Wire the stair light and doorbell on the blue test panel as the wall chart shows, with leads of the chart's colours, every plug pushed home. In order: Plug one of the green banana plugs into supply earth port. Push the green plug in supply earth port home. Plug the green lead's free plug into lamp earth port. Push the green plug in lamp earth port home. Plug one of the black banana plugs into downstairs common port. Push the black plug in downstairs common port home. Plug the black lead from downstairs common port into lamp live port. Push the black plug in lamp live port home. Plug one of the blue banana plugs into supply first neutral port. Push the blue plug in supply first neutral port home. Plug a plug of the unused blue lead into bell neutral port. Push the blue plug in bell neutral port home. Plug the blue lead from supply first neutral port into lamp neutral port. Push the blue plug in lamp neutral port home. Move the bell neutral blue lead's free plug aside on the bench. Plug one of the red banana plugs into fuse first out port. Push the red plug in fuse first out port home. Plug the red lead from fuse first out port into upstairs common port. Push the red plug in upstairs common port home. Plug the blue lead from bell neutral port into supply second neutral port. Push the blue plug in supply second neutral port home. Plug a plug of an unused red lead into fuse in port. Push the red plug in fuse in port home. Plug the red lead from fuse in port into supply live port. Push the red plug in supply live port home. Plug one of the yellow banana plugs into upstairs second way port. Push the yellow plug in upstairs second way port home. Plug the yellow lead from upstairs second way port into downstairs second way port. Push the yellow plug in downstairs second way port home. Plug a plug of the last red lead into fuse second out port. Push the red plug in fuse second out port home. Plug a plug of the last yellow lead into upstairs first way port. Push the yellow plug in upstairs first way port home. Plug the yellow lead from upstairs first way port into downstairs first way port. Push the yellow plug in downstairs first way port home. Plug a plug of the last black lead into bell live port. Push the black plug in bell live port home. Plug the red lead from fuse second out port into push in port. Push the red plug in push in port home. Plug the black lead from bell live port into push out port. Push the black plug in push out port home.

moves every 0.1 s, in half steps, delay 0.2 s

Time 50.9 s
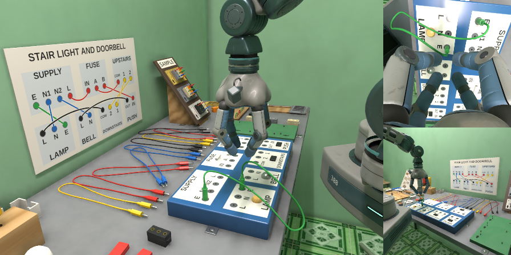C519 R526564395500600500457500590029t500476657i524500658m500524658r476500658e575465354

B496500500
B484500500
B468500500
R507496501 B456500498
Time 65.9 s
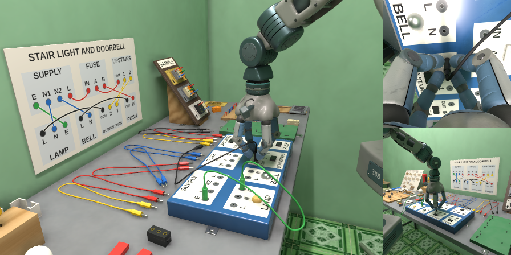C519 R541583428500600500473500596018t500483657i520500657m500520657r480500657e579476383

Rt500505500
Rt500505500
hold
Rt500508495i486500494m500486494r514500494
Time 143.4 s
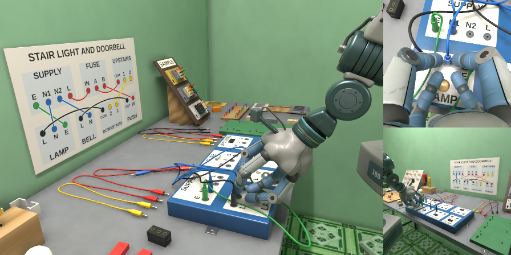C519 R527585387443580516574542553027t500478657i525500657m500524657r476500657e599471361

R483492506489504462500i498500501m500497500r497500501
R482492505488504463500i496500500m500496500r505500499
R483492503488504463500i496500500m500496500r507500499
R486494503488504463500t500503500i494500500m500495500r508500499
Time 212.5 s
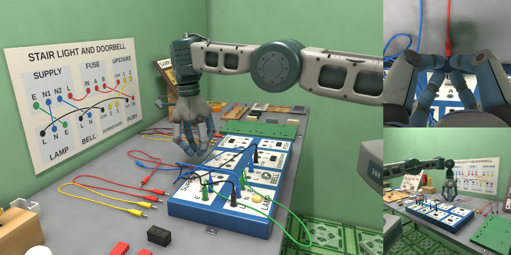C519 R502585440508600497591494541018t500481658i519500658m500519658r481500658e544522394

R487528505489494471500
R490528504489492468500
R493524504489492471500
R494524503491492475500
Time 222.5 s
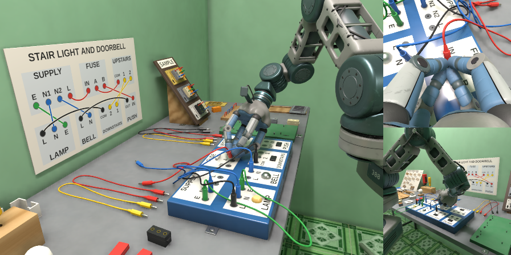C519 R528585434447566446482553583001t500490659i514500659m500509657r489500658e582492433

R502502504
R503502506
R504500507t500509495i485500493m500491495r512500494
R503500506t500511494i483500491m500489494r513500493
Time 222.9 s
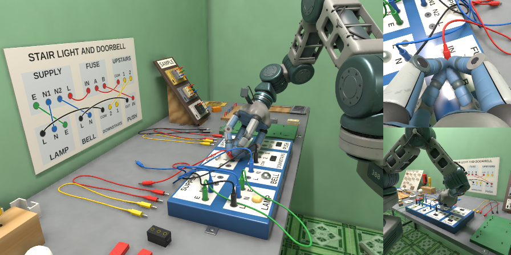C519 R529585435447566446482553583000t500490659i514500659m500509657r489500658e582492434

R502500504t500509495i485500493m500491495r512500494
Rt500508496i487500494m500493496r510500495
hold
hold
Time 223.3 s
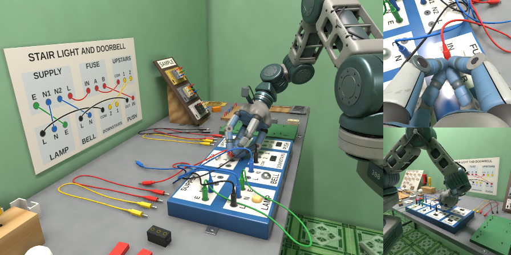C519 R529586436447566446482553583000t500490659i514500659m500509657r489500658e582492434

R503490508508500491500i487500493
R506482517518500481500
R505478521528500471500t500509495i486500492m500491495r511500494
R505480524536500462500t500508496i487500494m500492496r510500495
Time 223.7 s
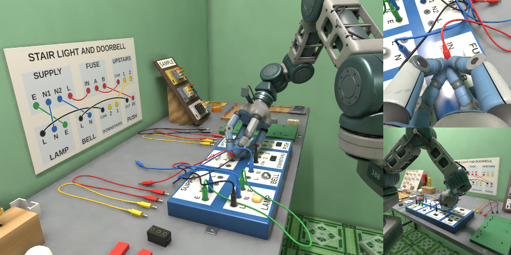C519 R530584438450570449484551585001t500490659i514500659m500509657r489500658e581489430

R503484525542500459500t500509495i486500493r511500494
R505488524542500459500t500510494i484500491m500490494r512500493
R505492524542500459500t500511494i482500491m500488493r514500492
R503498523543500458500t500512493i480500489m500486492r516500491
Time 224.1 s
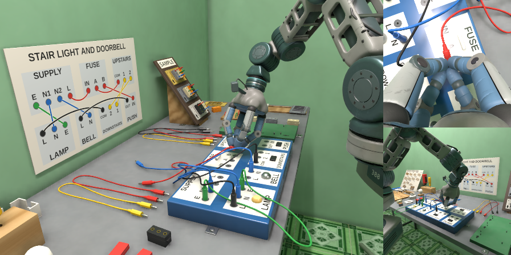C519 R531581443471591470495530595000t500490659i514500659m500509657r489500658e576480412

R500502520543498458500t500513493i479500488m500485491r518500490
R499506518542498459500t500515492i477500487m500483490r519500489
R500512517535500467500
R503520514525500474500
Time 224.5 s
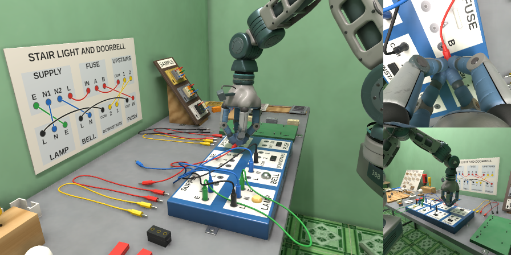C519 R533581449498600498499502600000t500490658i514500659m500509656r490500658e568479398

R503520511515500484500t500514492
R502514507m500484490
R501508501t500507494i487500491m500491493r512500492
Rt500496498i500500496m500503498r499500497
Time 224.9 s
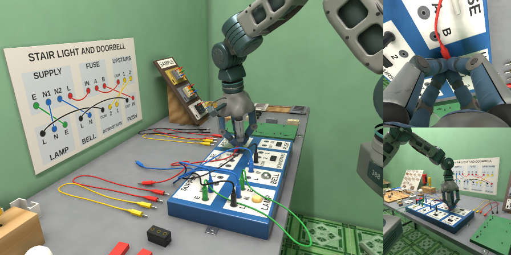C519 R534584452514598513499487599000t500491658i512500658m500508656r490500658e563482396

R500508500t500488500i509500499m500512501r490500500
Rt500488501i509500500m500512502r490500501
Rt500490501i508500501r492500501
hold
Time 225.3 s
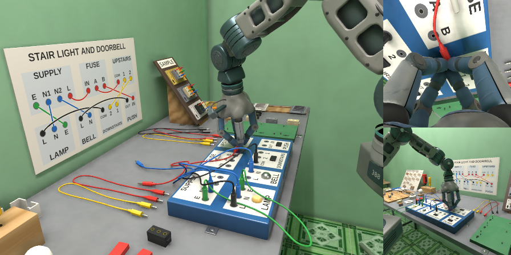C519 R534585452514598514499487599016t500482657i518500657m500517657r483500657e562482396

Rt500499500
hold
hold
hold
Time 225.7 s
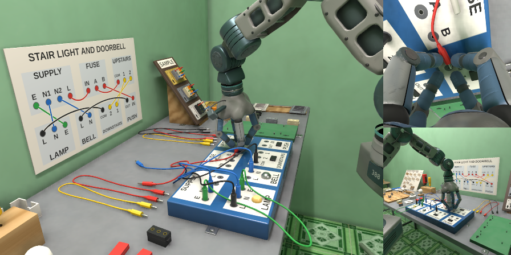C519 R534585452514598514499487599024t500478657i522500657m500521658r479500657e562482396

R499500499501482499500
R497498497503466497500
R496498493503458497500
R496500490504458498500e511500477
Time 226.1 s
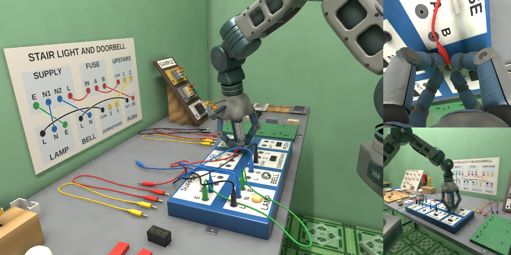C519 R533585452513598515490486599024t500478657i522500657m500521658r479500657e563481395

R497502489504460498500
R497502489504462498500
R497502494501476499500
R500502497t500505500i495500500m500494500r505500500
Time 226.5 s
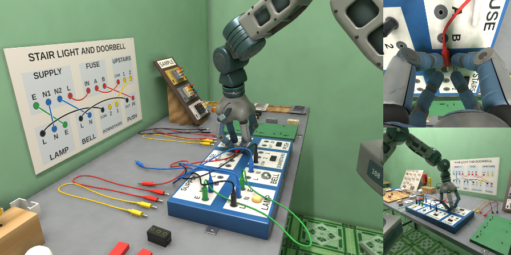C519 R532585450509597522458483589024t500478657i522500657m500521658r479500657e565481391

hold
Rt500505500
Rt500505500i495500500m500494500r505500500
Rt500505500i495500500m500494500r505500500
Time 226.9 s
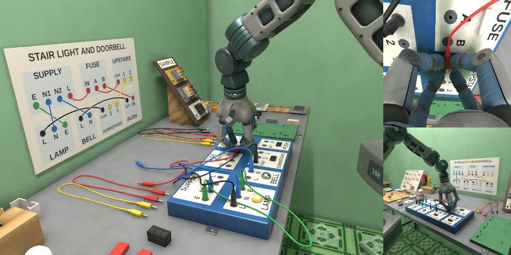C519 R532586449508597522455484588015t500482657i518500657m500517658r483500657e565481391

Rt500505500i495500500m500494500r505500500
Rt500505500i495500500m500494500r505500500
Rt500506500i494500500m500494500r505500500
Rt500506499i493500499r506500499
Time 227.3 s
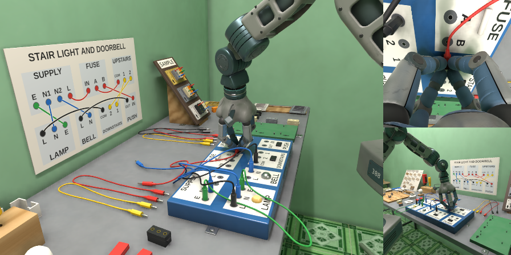C519 R532585449508597522455484588005t500487658i514500658m500511658r487500658e565480391

Rt500501499i492500499r507500499
Rt500506497i492500496m500492496r507500497
Rt500511494i486500491m500485491r513500492
Rt500515492i480500487m500478487r520500488
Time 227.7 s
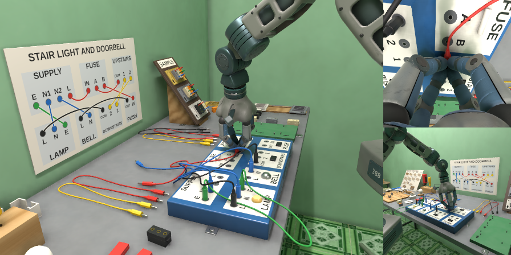C519 R532585449508597522455484588004t500487659i513500660m500510660r489500659e565480391

Rt500516492i478500487m500479487r519500488
Rt500516491
hold
hold
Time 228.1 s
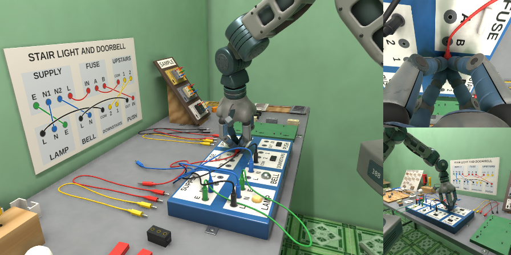C519 R532585449508597522455484588001t500488659i513500659m500508658r490500658e565480391

R498492496t500521488i471500481m500472481r527500482
R496480490499500501500t500522486i468500478m500470478r529500479
R493470485490502504500t500522486r530500479
R491466483478504509500t500517490i475500484m500477484r523500485
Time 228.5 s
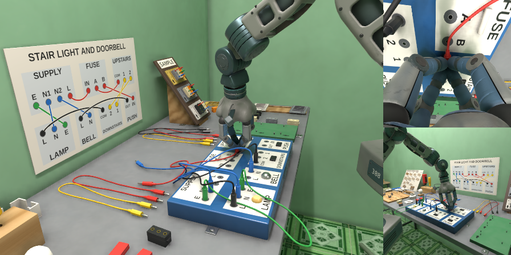C519 R532583448508597522455484588000t500489659i513500659m500508658r490500658e566480390

R490468485461508515500t500518490i474500484m500476484
R491472483448510520500t500520488i471500481m500473481r526500482
R491478483443510523500t500522487i469500479m500471479r528500480
R493484482443510523500t500523486i467500478m500469478r530500479
